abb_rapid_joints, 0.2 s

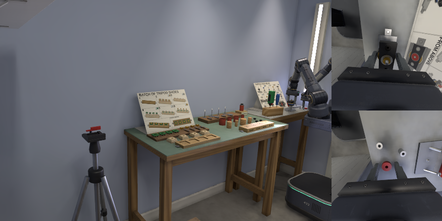R joints 14 27 1 117 -35 37 -75, 389 -291 14, 0 0 -100, 100 0 0, 44. L joints -38 52 2 84 -20 59 -37, 438 -90 83, 0 0 -100, 100 1 0, 56. Torso joints 515. Base. Camera -902 2296 548, 81 -54 -23, -55 -84 2
T_ROB_R: MoveAbsJ [14.1,26.6,1.3,117.1,-35.1,37.0,-74.5], vmax, fine, tool0;
T_ROB_R: g_MoveTo 44.0;
T_ROB_L: MoveAbsJ [-38.0,51.9,1.8,83.9,-20.1,58.9,-37.4], vmax, fine, tool0;
T_ROB_L: g_MoveTo 55.6;
Set_torso [515.3];
Set_base [0.0,0.0,0.0];

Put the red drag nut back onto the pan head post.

T_ROB_L: MoveAbsJ [-37.8,52.0,1.8,83.9,-20.1,58.8,-37.5], vmax, fine, tool0;
T_ROB_L: g_MoveTo 44.8;
Set_base [0.2,-0.1,0.0];
